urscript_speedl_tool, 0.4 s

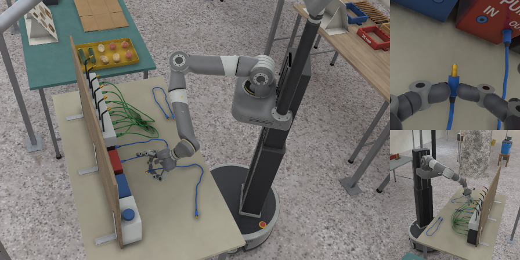R -78 1582 1174, -63 78 3, -44 -39 81, 7, tips 0 -18 158, 30 94 176, 0 12 161, -30 94 176. Base. Camera 2454, 7 73 68, 100 -9 0

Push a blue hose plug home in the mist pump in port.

speedl(in_tool([0.029, 0.059, 0.059, -0.54, -0.21, -0.07]), a=5)
rq_move(255)
set_thumb([0.000, 0.000, 0.000])
set_index([0.000, 0.000, 0.000])
set_middle([0.000, 0.000, 0.000])
set_ring([0.000, 0.000, 0.000])
set_base([0.000, 0.000, 0.000])
